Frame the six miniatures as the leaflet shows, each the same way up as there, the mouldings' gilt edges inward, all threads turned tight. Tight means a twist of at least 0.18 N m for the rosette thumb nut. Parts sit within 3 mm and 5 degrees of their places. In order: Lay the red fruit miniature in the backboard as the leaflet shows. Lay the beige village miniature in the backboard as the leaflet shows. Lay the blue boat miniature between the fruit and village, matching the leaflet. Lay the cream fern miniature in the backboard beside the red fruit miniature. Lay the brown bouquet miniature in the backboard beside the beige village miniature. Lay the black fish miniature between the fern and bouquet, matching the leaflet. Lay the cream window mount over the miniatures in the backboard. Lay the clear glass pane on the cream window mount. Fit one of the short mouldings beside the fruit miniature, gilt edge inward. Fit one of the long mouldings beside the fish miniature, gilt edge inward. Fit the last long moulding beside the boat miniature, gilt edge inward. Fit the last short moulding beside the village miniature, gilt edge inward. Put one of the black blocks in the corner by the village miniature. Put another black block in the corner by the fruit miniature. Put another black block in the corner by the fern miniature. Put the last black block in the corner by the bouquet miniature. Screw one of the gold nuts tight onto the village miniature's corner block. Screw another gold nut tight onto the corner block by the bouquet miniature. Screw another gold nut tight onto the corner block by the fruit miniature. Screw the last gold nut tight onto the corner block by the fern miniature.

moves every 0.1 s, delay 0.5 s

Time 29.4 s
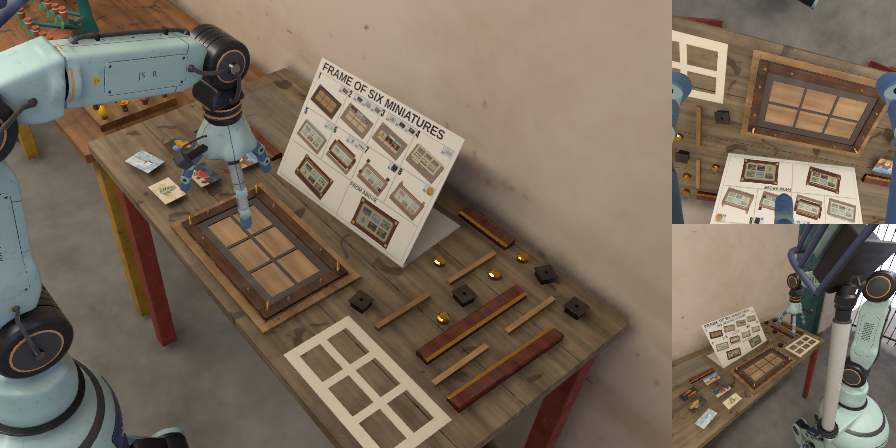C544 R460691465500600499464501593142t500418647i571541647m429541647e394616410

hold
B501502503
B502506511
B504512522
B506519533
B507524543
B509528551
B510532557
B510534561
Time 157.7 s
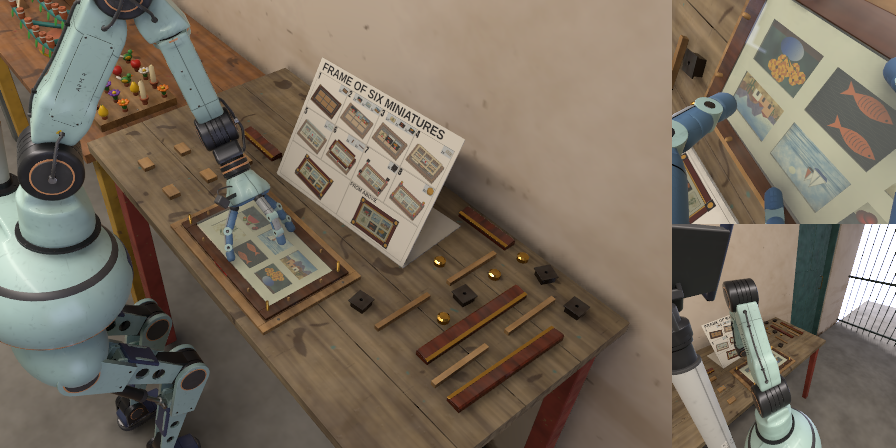C544 R470756501542574447451567556125t500451650i580536643m431528648e412629529

hold
R501500499
hold
R500500500500500500500
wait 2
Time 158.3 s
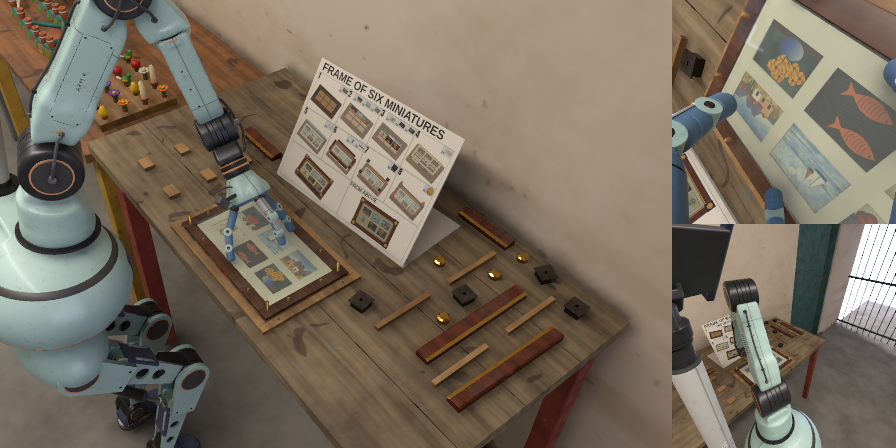C544 R470756501542574448451567556125t500451650i580536643m431528648e411629528

hold
hold
R500500500
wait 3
R501499499t500498500i470487508m532488503
R502498498499501500500t500481498i483494505m516497502
R503498497t500462492i499504499m494511496
Rt500456486i507509493m483517489
Rt500471488i508510493m480517487
Ri505510495m479519486
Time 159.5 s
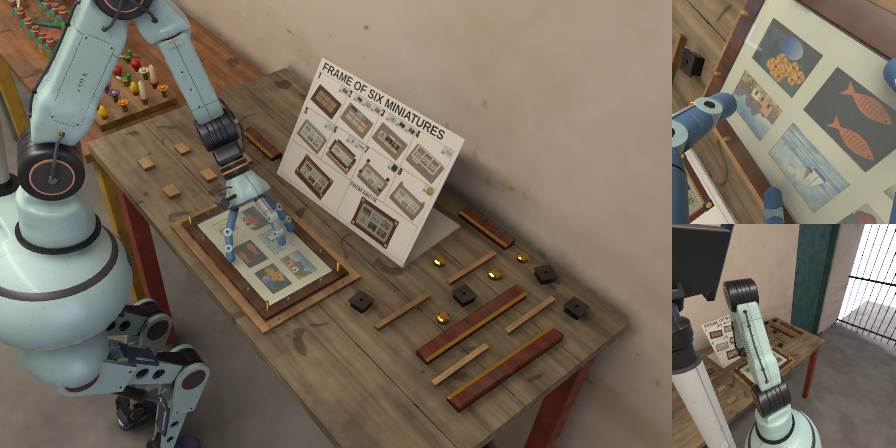C544 R470757502542574448451567556125t500451650i580536643m431527648e412629529

Rm479519484
R501502503500500500500t500498499m478521483
R501502503t500500499m476522481
Rm475523479
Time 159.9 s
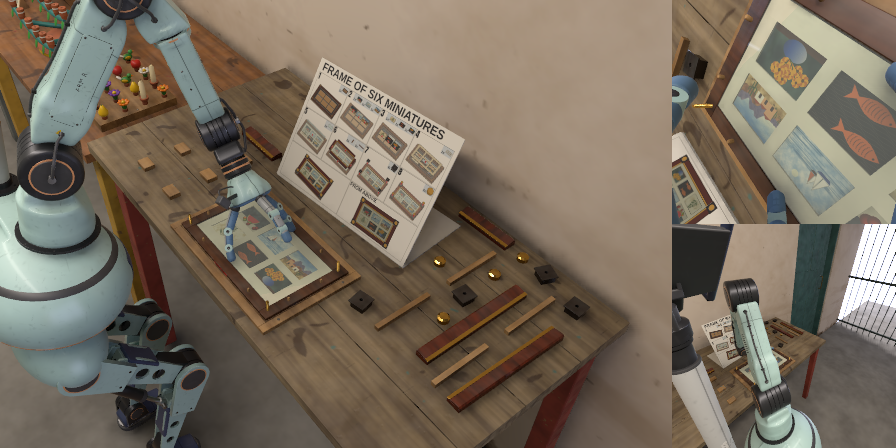C544 R470756501542574447451567556142t500415644i580539641m430532646e411629528

Rm474523477
Rm473524475
Rm472524473
Rt500500501m471524470
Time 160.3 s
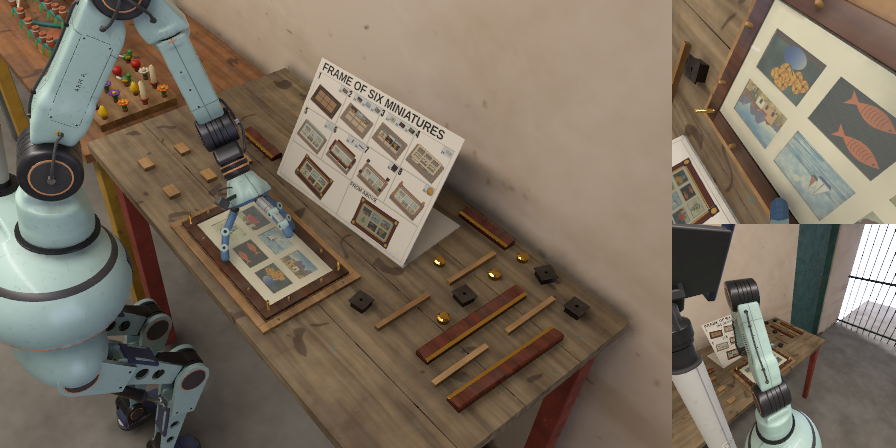C544 R470755500542574447452568556142t500402636i585549636m426538643e411629528

Rm470525466
Rm469525463
R504505507m471524464
R504504507m472523466
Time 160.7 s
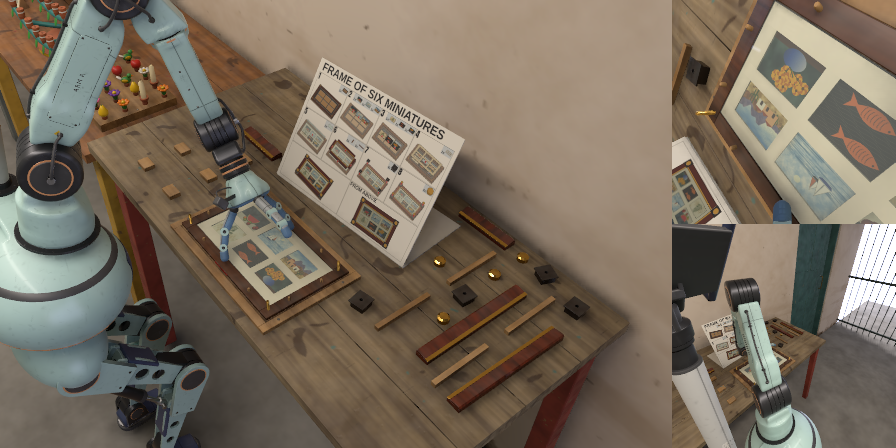C544 R469755499542574447453568557142t500402636i585549636m424542643e411629528

Rm474522468
R504504507m476521470
R504504506m478519472
R504503506m480518473
R504501506m482516474
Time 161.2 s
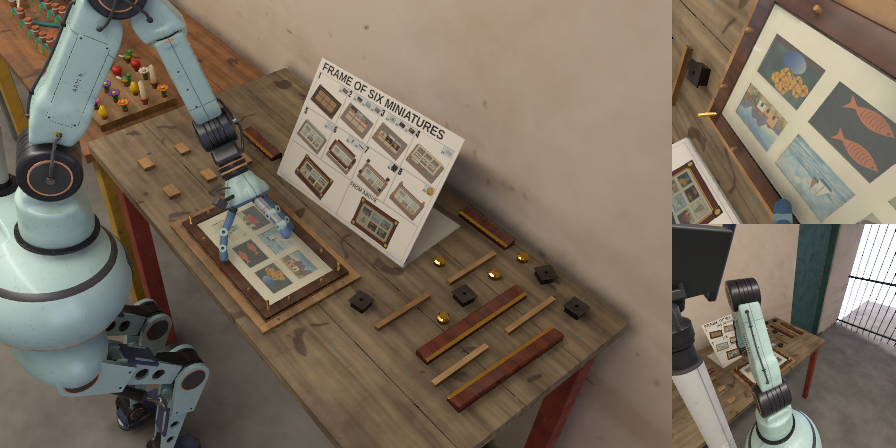C544 R469755499542574447454568557142t500402637i585549636m424543645e410628527

R503498506m483515475
R501492503m497500492
R500484500m504491503
R500479500m506490506
R500476500m503494504
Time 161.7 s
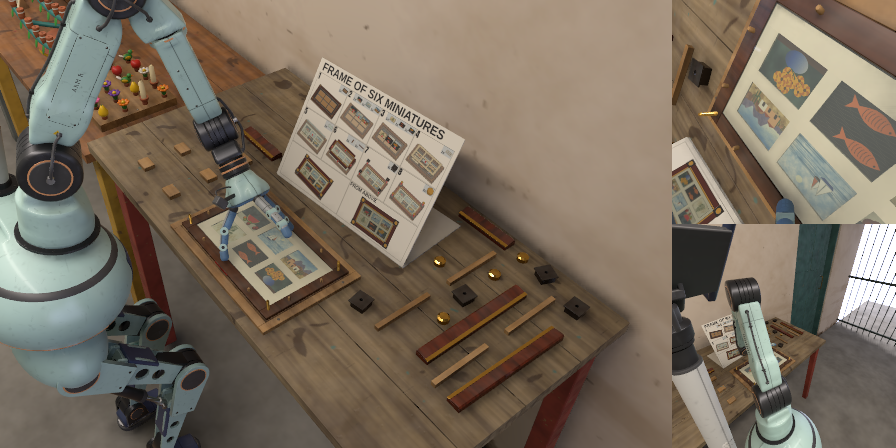C544 R470754499542574447453568557142t500402637i585549636m425545645e410628527

R500476500
R500479500
R500485500
hold
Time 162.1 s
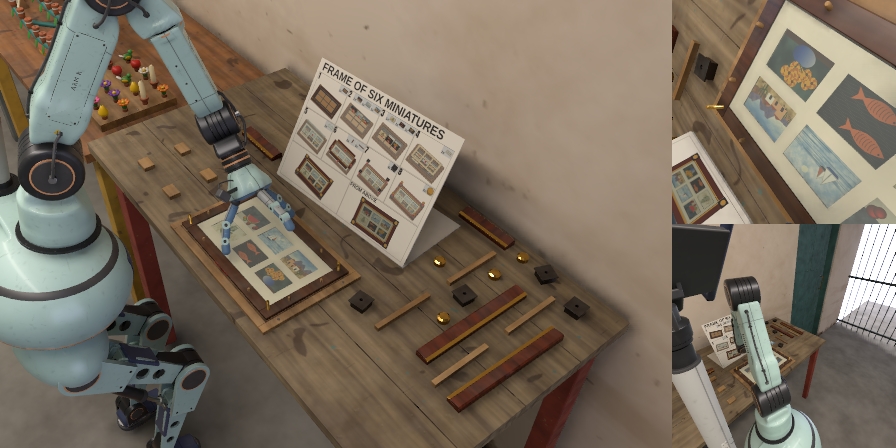C544 R471750501542574447452568556142t500402637i585549636m412555633e407626527

hold
R500500500
hold
Ri499499500
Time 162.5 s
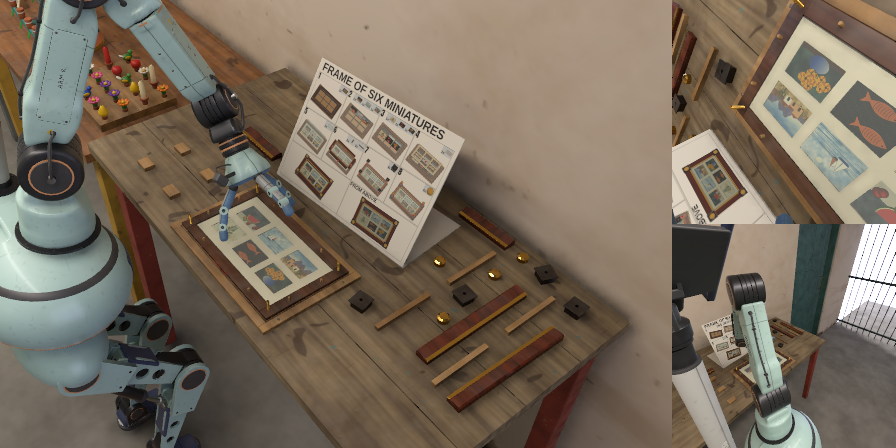C544 R470740501542574447452568556142t500402637i585549636m415549636e397622524

Rt500503503i497498503m503498503
Rt500509506i492495506m508495506
Rt500513508i489493508m512493508
Rt500512507i489494508m511493508
hold
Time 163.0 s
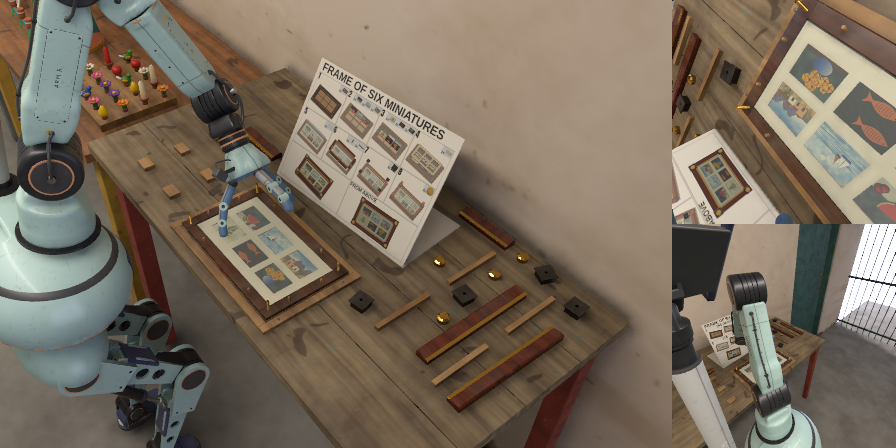C544 R470739501542574447452568556142t500402637i585549636m415549636e396621523

hold
Ri498499501m502499501
hold
R499500503t500510500i491495500m509495500
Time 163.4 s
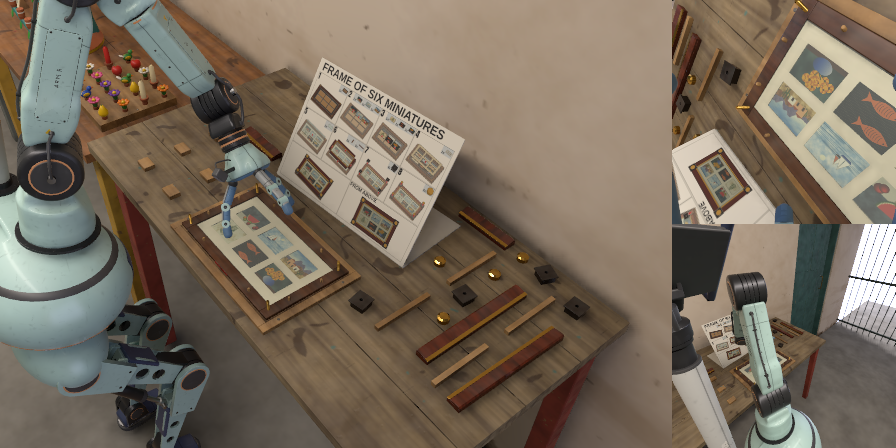C544 R470739501542574447452568556142t500413644i576544643m424544643e396621523

R497501511500501500500t500512500i490494500m510494500
R493501520t500511500i491494500m509495500
R490502528501502501500t500508499i491495499m509495499
R488502534502503501500t500506500i491495500m509495500
R487502538502504501500t500505500i490495500m509495500
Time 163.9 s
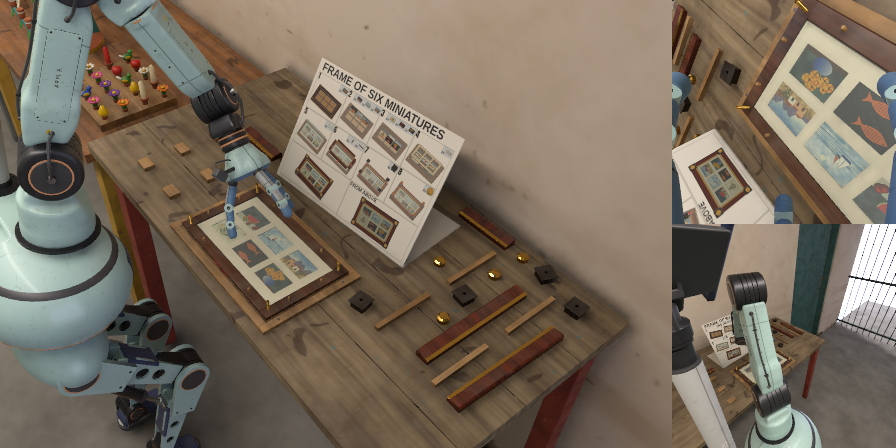C544 R470739501542574447452568556142t500418647i571541647m429541647e396621523

R487503539501504502500t500506500i490494500m510494500
R487503540501503502500t500507500i490494500m510495500
R487503540502504501500t500508500i490494500m510495500
R487502539503506502500t500508500i490494500m510494500
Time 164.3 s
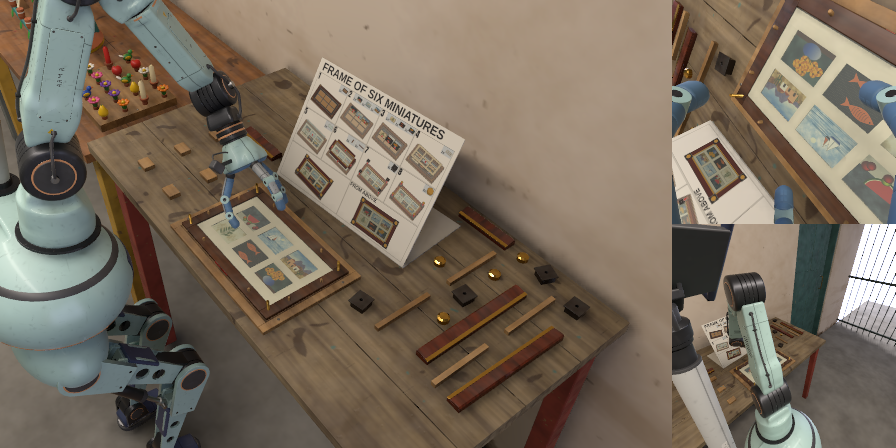C544 R468739509540574446453567557120t500432647i559534647m441534647e396621525

R489502540503507503500t500508500i491495500m509494500
R491502541504509503500t500508500i496497500m504497500
R492502541505512503500t500508500i497498500m504498500
R493502541507515503500t500501500i498499500
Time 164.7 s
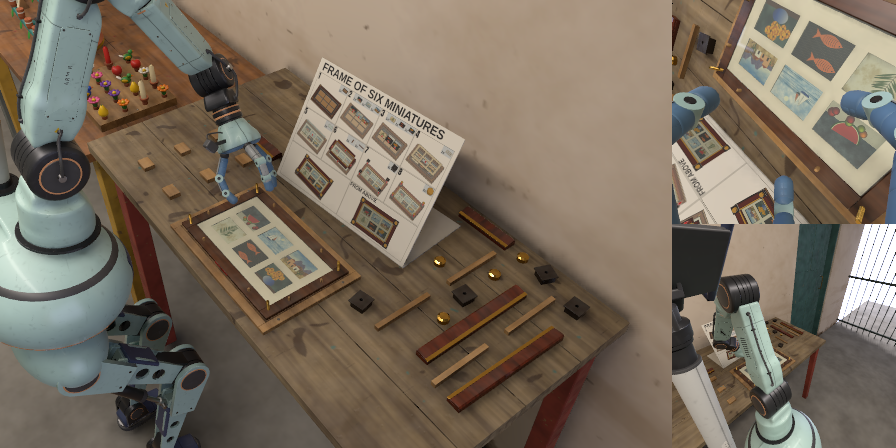C544 R462740526537575445455566560096t500440647i547527647m453527647e397623530

R494502541508517503500t500507499i488493497m512493497
R496501542509520503500t500505500i499499500m501499500
R498501541510522502500t500505500
R500501541511525502500t500503500m495503501
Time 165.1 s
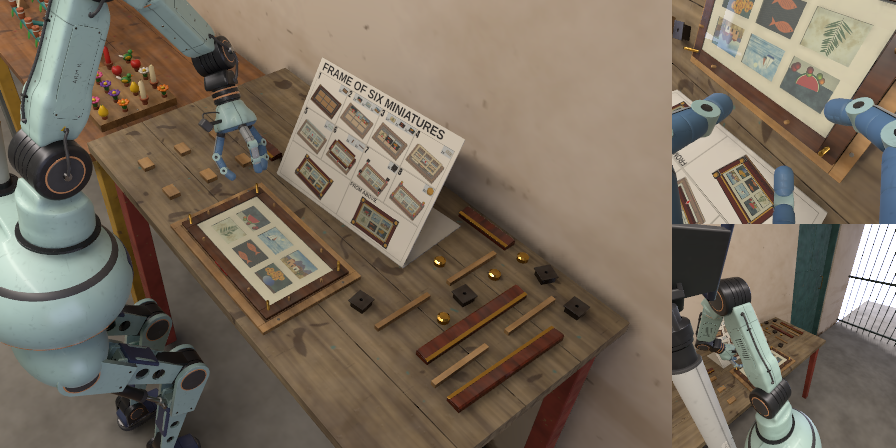C544 R457741543529579445460562568074t500450647i537521647m463521647e399626537

R501500540513528501500
R502500538514529499500i501501500
R503499537514529498500
R503500536514530497500
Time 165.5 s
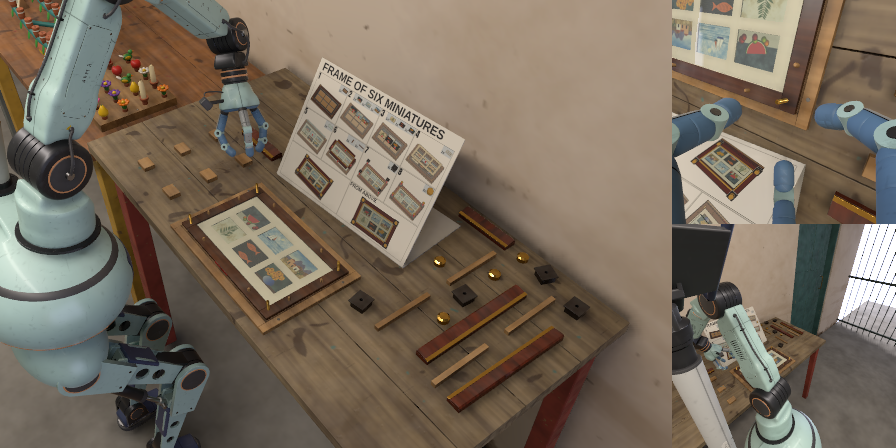C544 R454742562512585449477552582059t500457646i530517646m470517646e403631545

R504500535513530495500
R504500534513530493500
R503503533512529492500
R502509531510528492500
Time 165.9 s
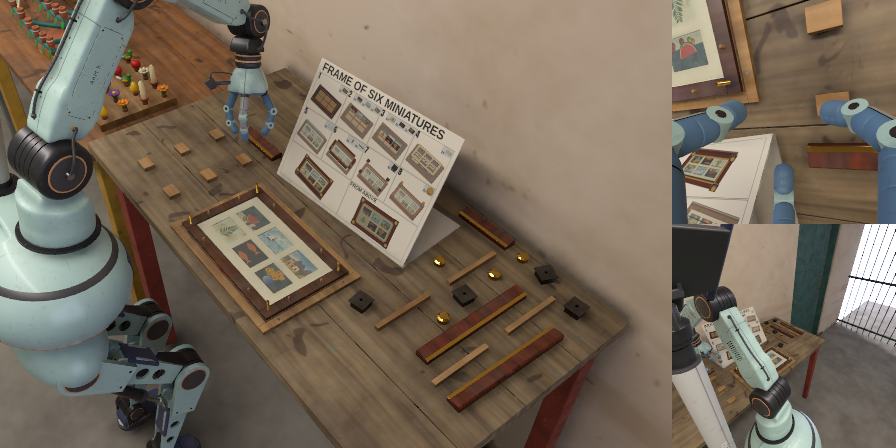C544 R454742579495593464512537592064t500460646i534519647m465520647e408635549

R502517527508524493500
R502525517505515495500
R502528509503508496500
R501523503
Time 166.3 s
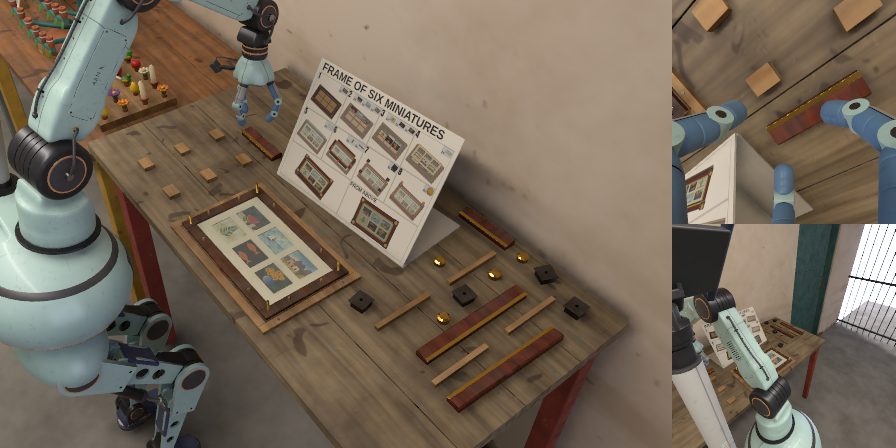C544 R455742596491599486554517582064t500460646i535520647m465520647e409637550

R500515500
R501507499501500500500
hold
hold
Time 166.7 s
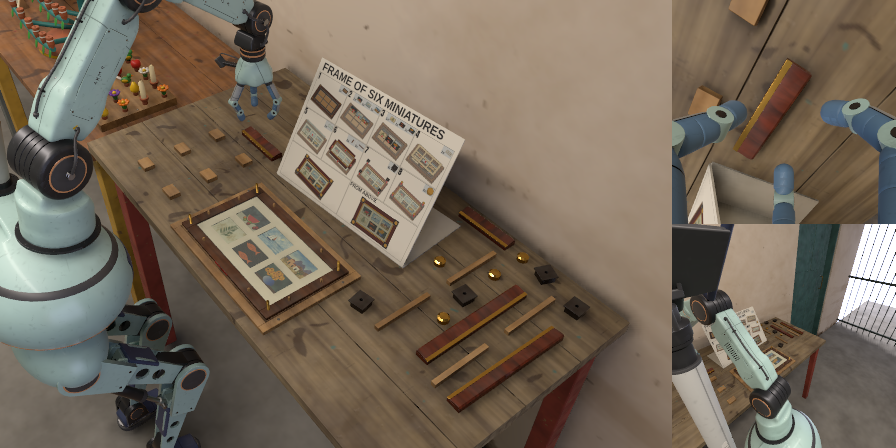C544 R456749607498600498579503561064t500460646i535520647m465520647e409639553

hold
R505506491
R510512483500499500500
R511515482
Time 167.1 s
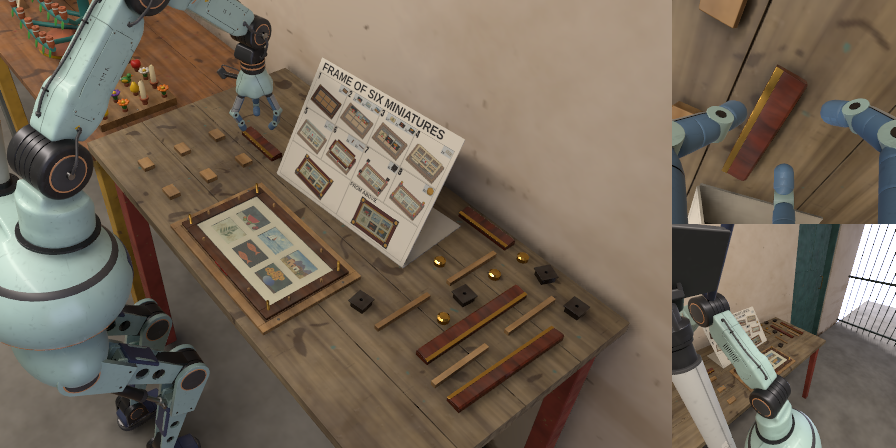C544 R456756608500600499581500559064t500460646i535520647m465520647e411641556

R508516486500499500500
R504514492
R501511498
R500507500
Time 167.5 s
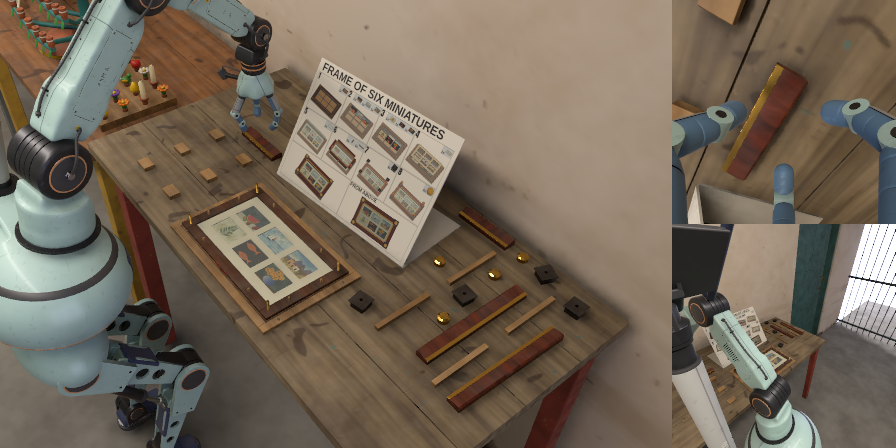C544 R457757607500600500581500559064t500460646i535520647m465520647e412641555

R500504500
R500503500
hold
R500501500
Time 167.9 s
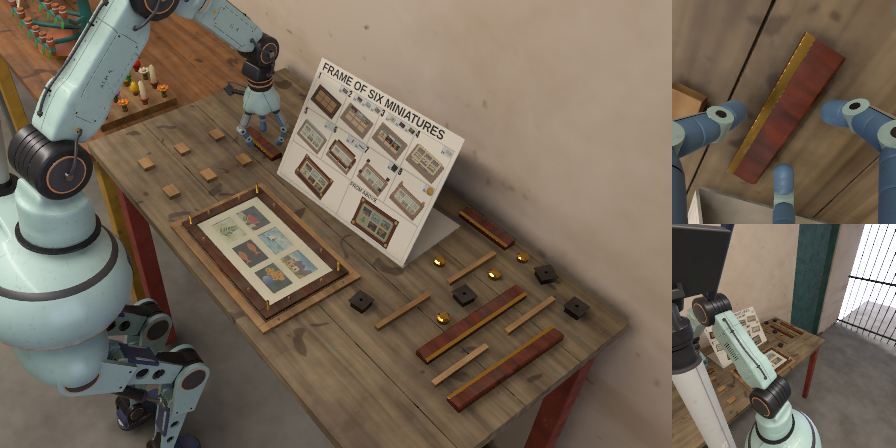C544 R460764600500600500580500560064t500460646i535520647m465520647e415643554

hold
hold
Rt500512500i489494500m510494500
hold
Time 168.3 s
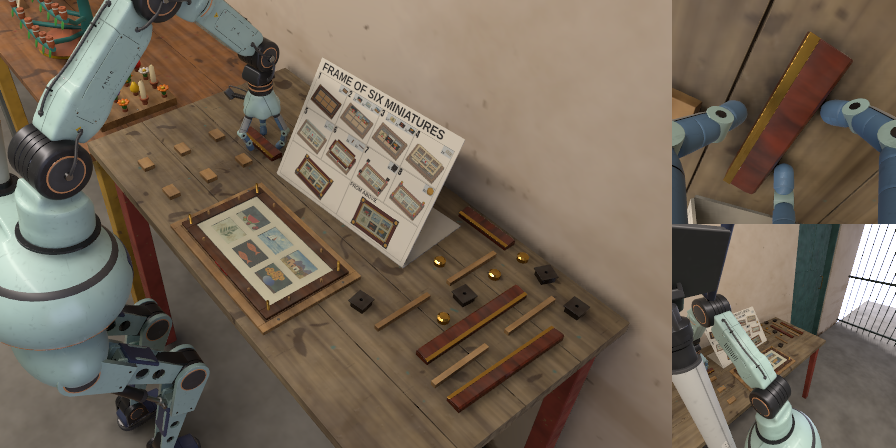C544 R460766600500600500580500560064t500460646i535520647m465520647e416644555

Rt500512500i489494500m510494500
Rt500501500i498499500m502499500
Rt500503498i496497498m504498498
Rt500504498i496496498m505497498
Rt500507498i494495498m506496498
Rm504496499
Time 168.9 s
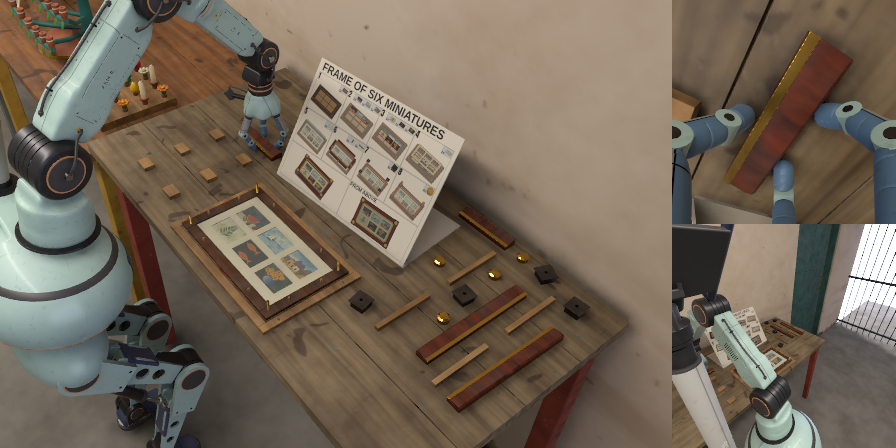C544 R461766600500600500580500560049t500469647i528516647m471516647e416644555

Ri496496499m502496500
hold
Ri498496499m501496499
R500495500
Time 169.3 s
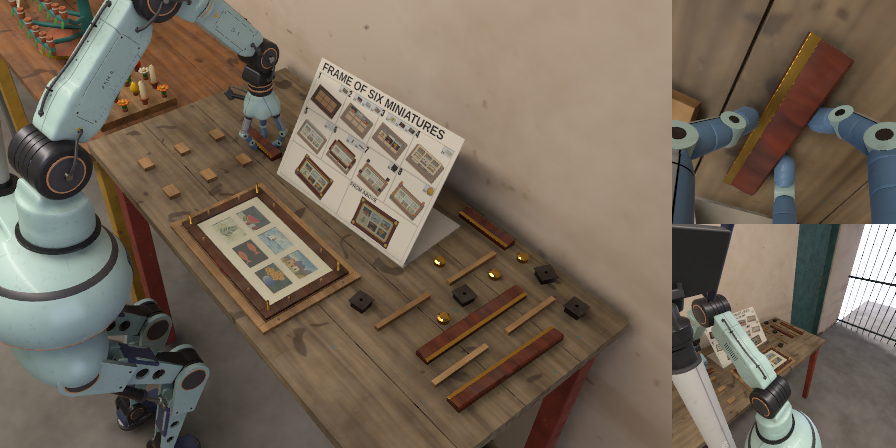C544 R460766600500600500580500560042t500470646i524515646m475515646e416645555

R500486500
R500473499500499500500
R499461496500497500500
R495463485500489500500i499495499
R490477468500477500500
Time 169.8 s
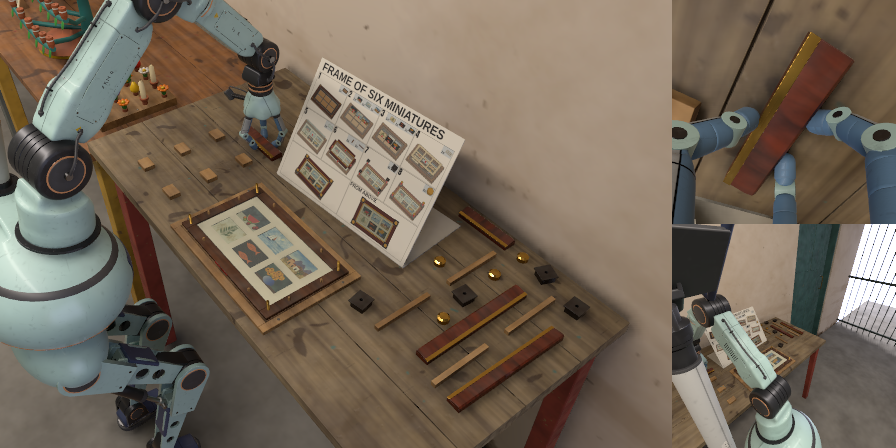C544 R460766600500600500580500560040t500470646i523515646m477515646e416645555

R488489455499469501500m500495500
R487496452499466501500
R487499452499466500500
R486500452499466500500
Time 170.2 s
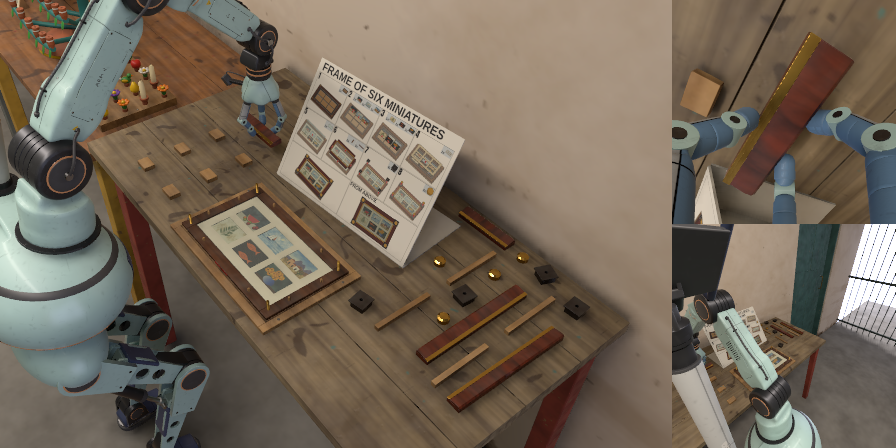C544 R460753599500600500577500563040t500470646i523515646m477514646e412639551

R486500452499466500500
R486500452499466500500
R486500451498465500500
R486500451498465500500
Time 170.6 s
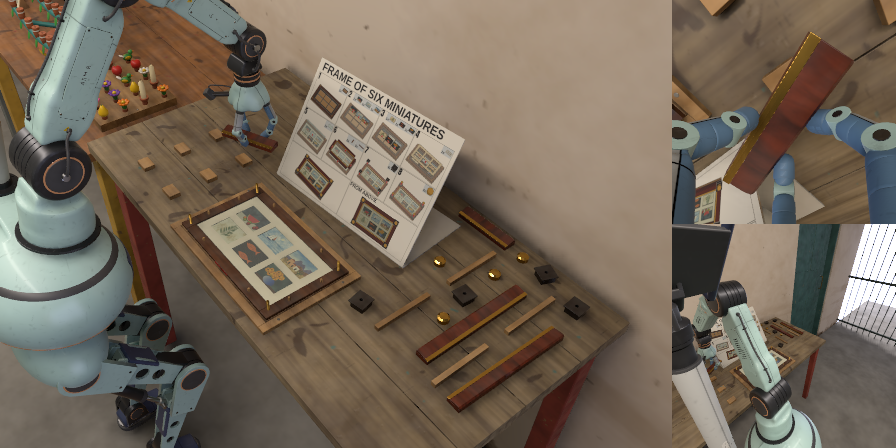C544 R454749580500600500540500592040t500470647i523514646m476514646e405630540

R487503454498467500500
R488508457498470500500
R491514467499476500500
R495520482499487500500
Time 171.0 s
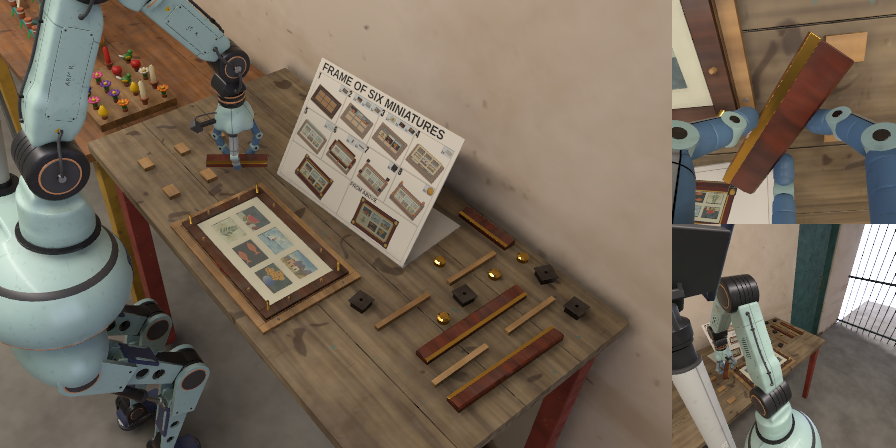C544 R447749559500600499490501599040t500470647i523514646m476514646e397623530

R498518493
R500509499499499500500
hold
hold
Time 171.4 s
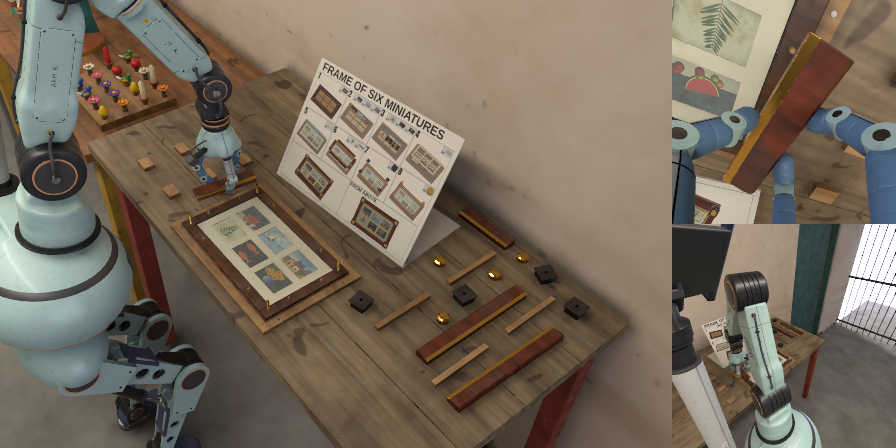C544 R441751540501600498446502584040t500470647i523514646m476514646e391620523

hold
R501503500500500499500
R501507500500499499500
R501507500
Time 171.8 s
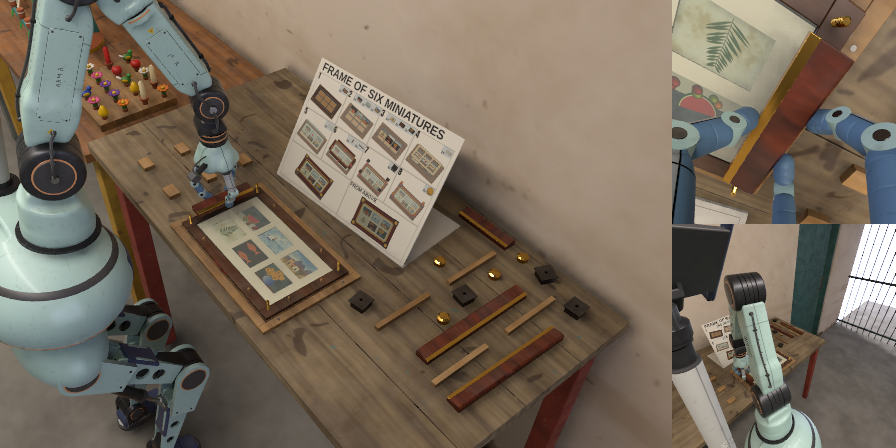C544 R441757537501600498439502579040t500470647i523514646m476514646e395621524

R501505500
R500504500
R500503500
R500502500
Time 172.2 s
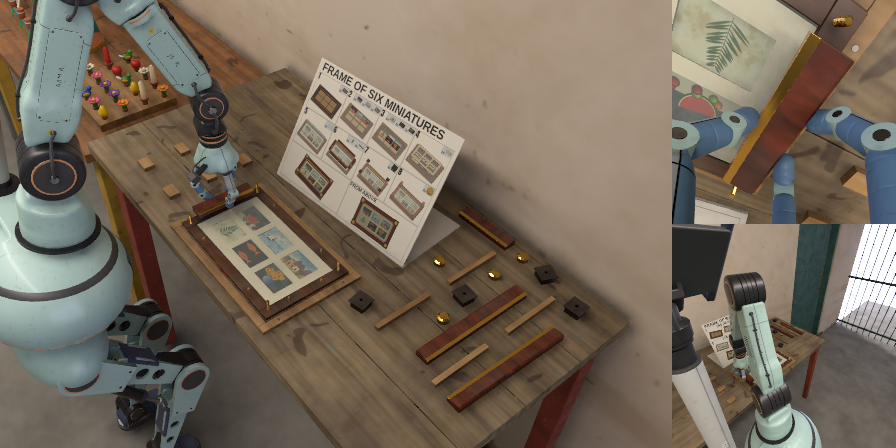C544 R441758537502600497439503579040t500470647i523514646m476514646e395621524

hold
hold
hold
R500503500
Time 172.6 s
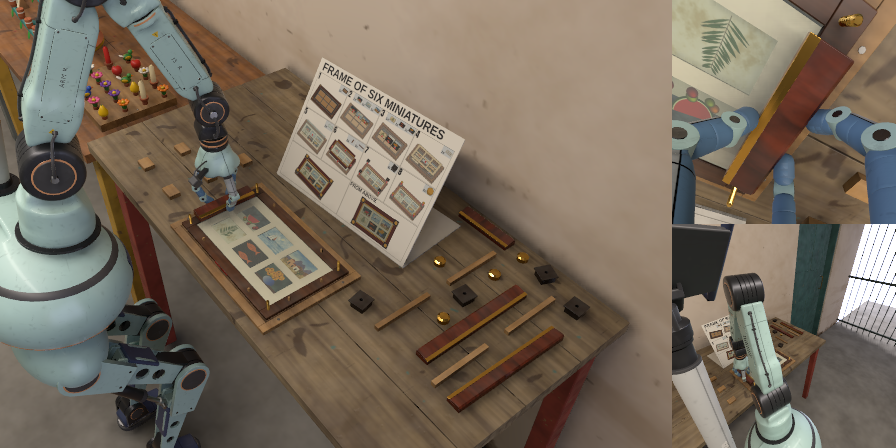C544 R441760537502600497439503579040t500470647i523514646m476514646e398622525

R500505500
Ri500495499m501496498
hold
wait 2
Rt500503499i500498500m500498500
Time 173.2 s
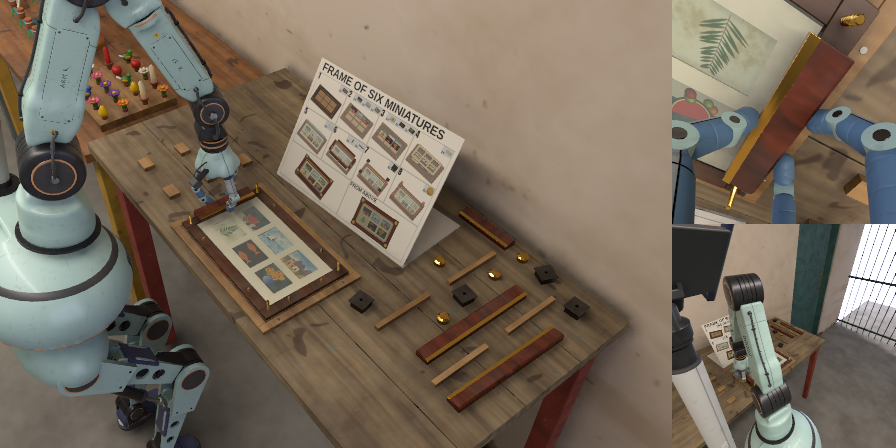C544 R441761537502600497439503579040t500470647i523514646m476514646e399623526

Rt500499500i499500500m500500501
Rt500498500i502501500m498501500
Rt500496500i504502500m496502500
Rt500497500
Rt500499500
Ri503501500
Rm499501500
hold
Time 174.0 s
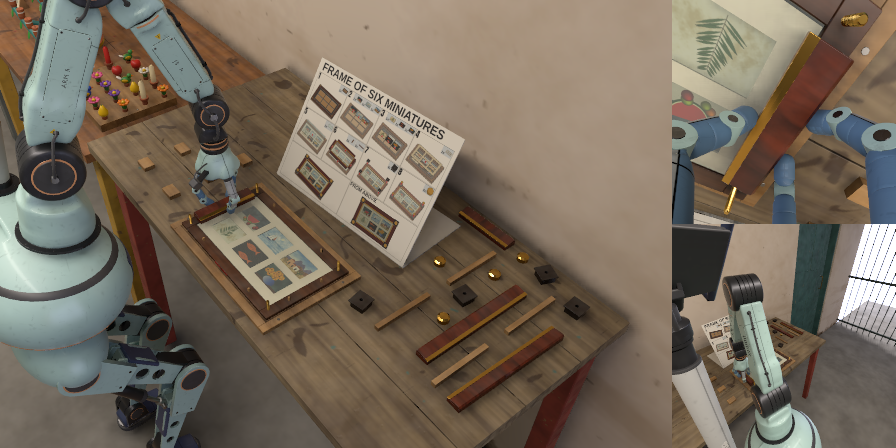C544 R441761537502600497439503579042t500468647i523515646m476514646e399623526

Rm499501501
Ri501500501
hold
Ri501500500
R500495500
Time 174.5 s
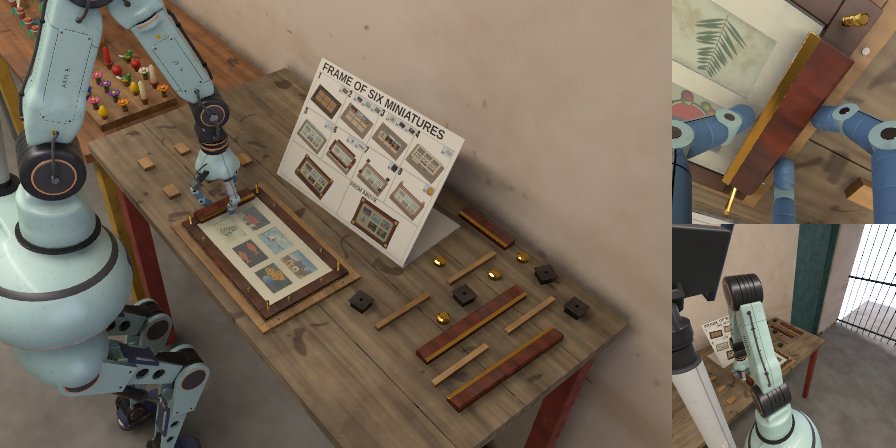C544 R441762537502600497439503579050t500466647i528517646m472516646e399623526

R500487500
R500477500
R500470500
R500471500
R500478500
R500486501
R500494501
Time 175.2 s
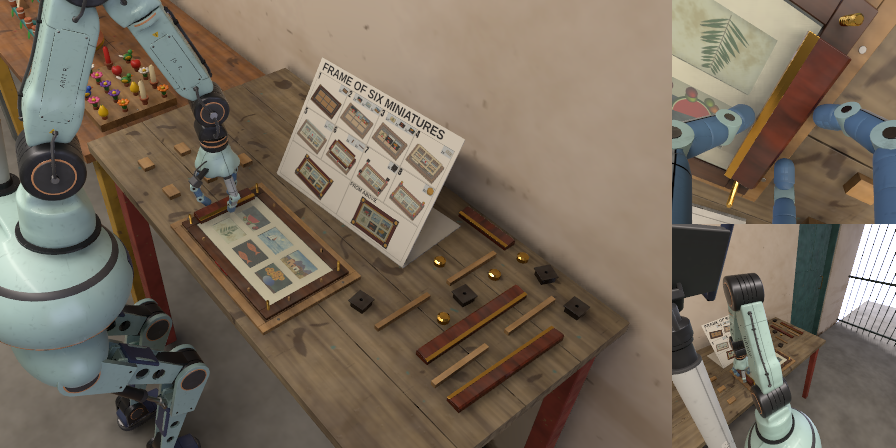C544 R441759537502600497439503579052t500466647i529517646m471517647e397622525

hold
R500500500
hold
B500499500
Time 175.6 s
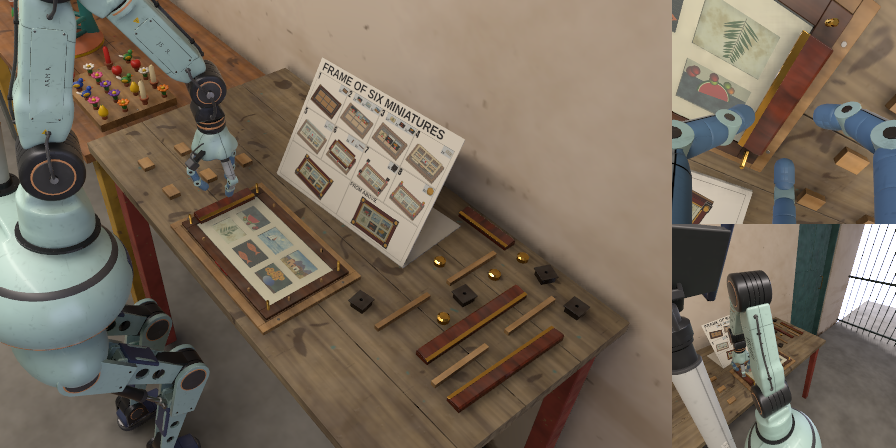C544 R441747537502600497439503579052t500466647i530517646m471517647e387618521

B500496501
B501491502
B501485502
B502481503
R501500499 B502477504
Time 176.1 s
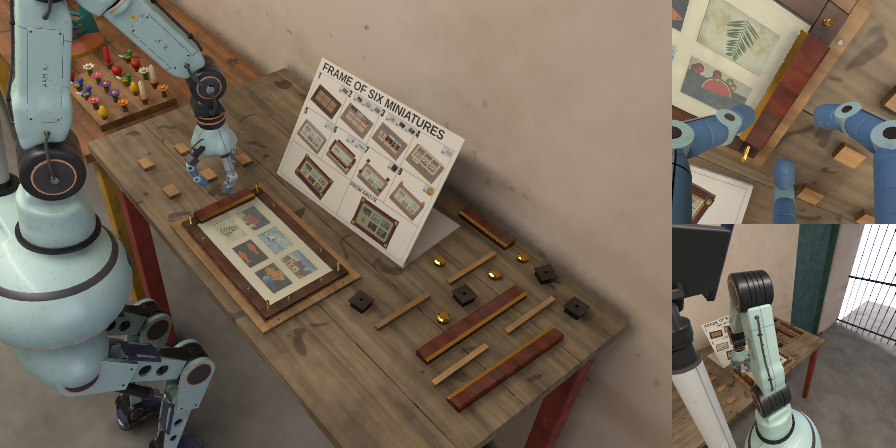C544 R441746537502600497439503579052t500466647i530517646m471517647e385618520

B502473505
B502470505
B503467505
B503465506
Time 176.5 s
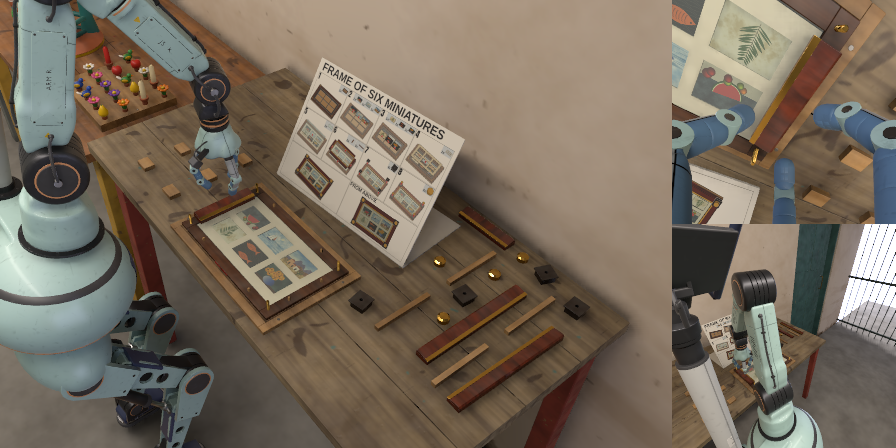C544 R444746534502600497438503579052t500466647i530517646m471517647e388618518

B503464506
B503464506
B503463506
B503464506
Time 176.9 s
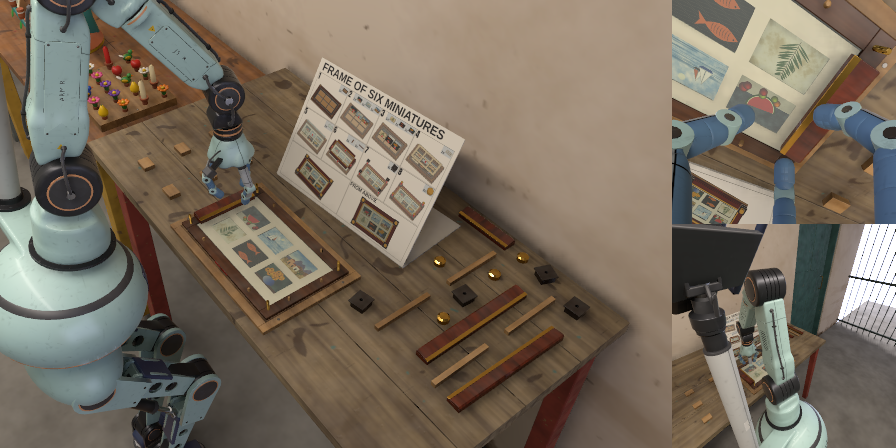C544 R452746526502600497437503578052t500466647i530517646m471517647e395618510

B503464506
B503466506
B503469506
B502473505
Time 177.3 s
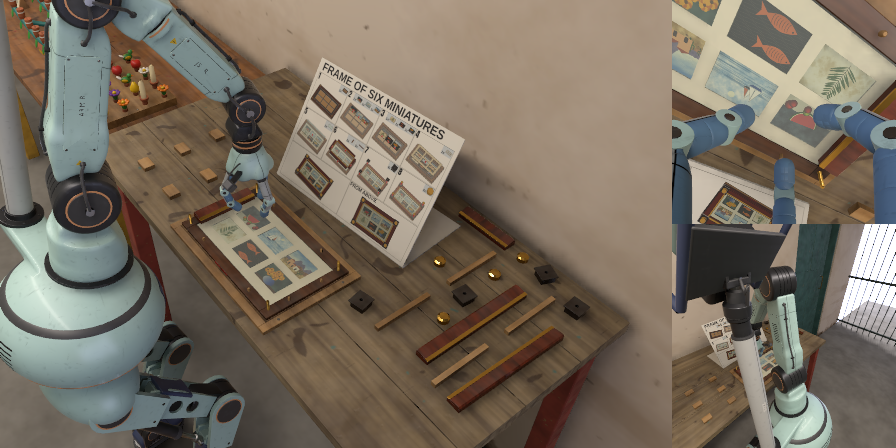C544 R463746516502600497436503576052t500466647i530517646m471517647e406618499

B502476504
B502479503
B501483503
B501488502
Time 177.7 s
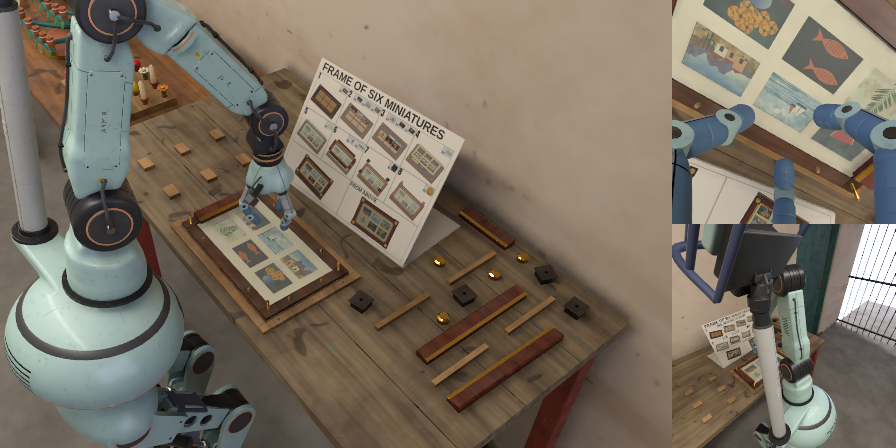C544 R473746506502600497434503575052t500466647i530517646m471517647e417618488

B501493501
hold
hold
hold
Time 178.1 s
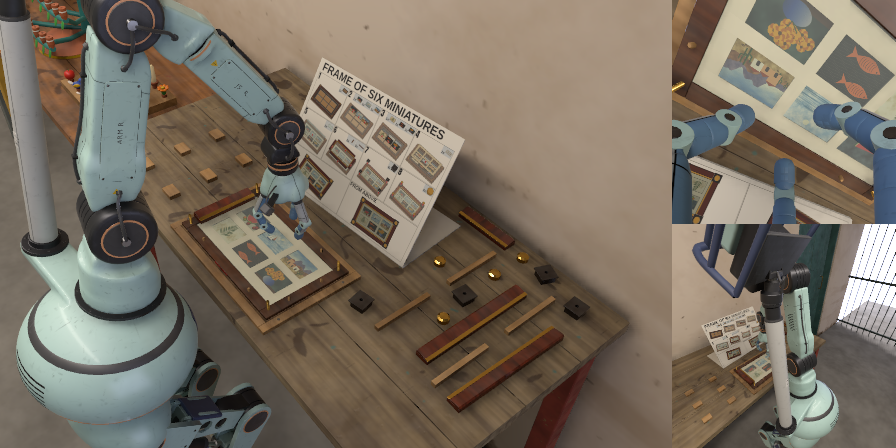C544 R480746500502600497433503574052t500466647i530517646m471517647e425618480

hold
hold
R506491508500508500500t500498500i502501500m498501500
R512480516500518500500
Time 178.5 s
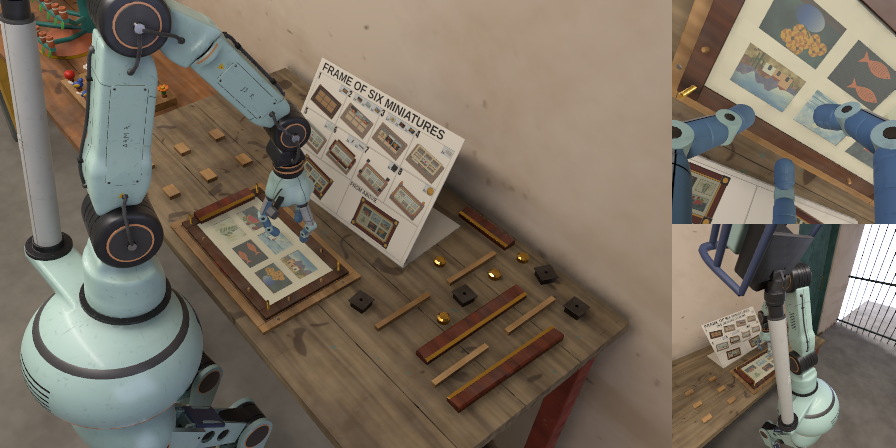C544 R482746499502600497433503574052t500466647i530517646m471517647e428618478

R518470524501526501500
R522464529501532501500
R525461532501535501500
R525462532501534501500
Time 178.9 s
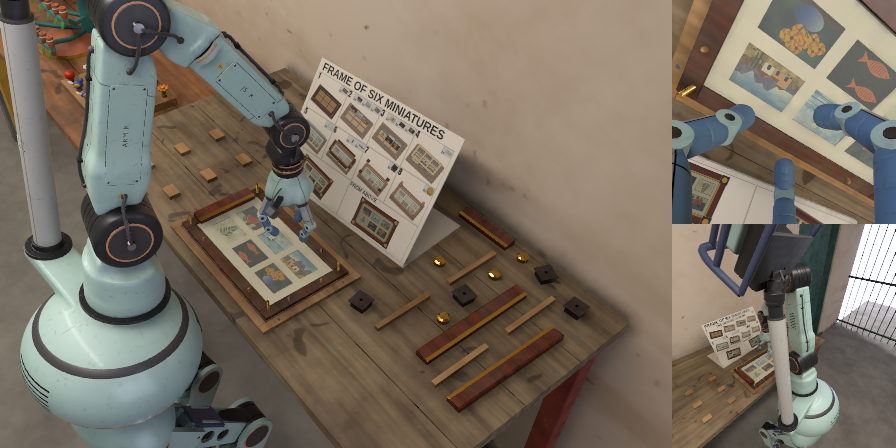C544 R482745499502600497434503575052t500466647i530517646m471517647e428618478

R524462532501534500500
R525460532501536500500
R525460532501536500500
R525461532501535500500
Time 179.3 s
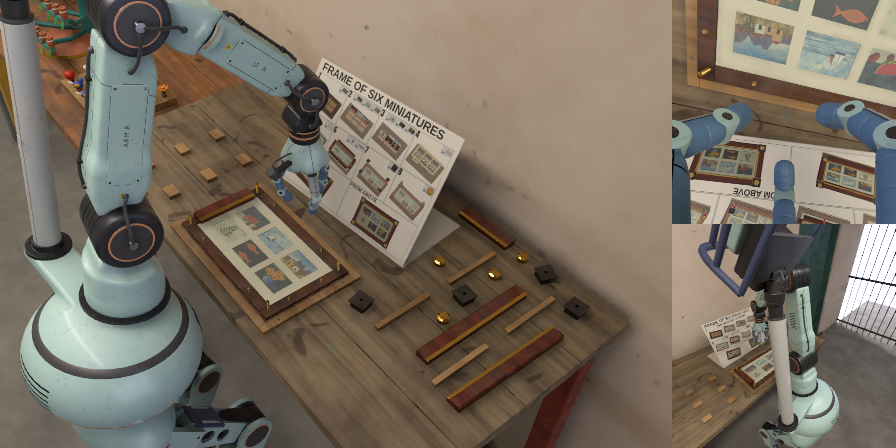C544 R491731510501600497471503596056t500464647i531518646m469518647e428618478

R526463533501534500500
R528466534501531500500
R532473536501525500500
R536482537501517500500
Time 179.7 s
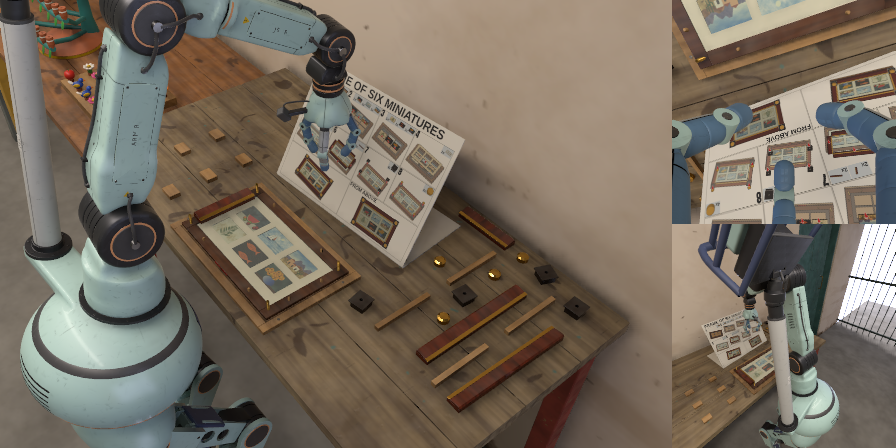C544 R502714524500600498523502597056t500464647i531518646m469518647e432619482

R538492538501509500500
R538499536
R528507526
R518511516
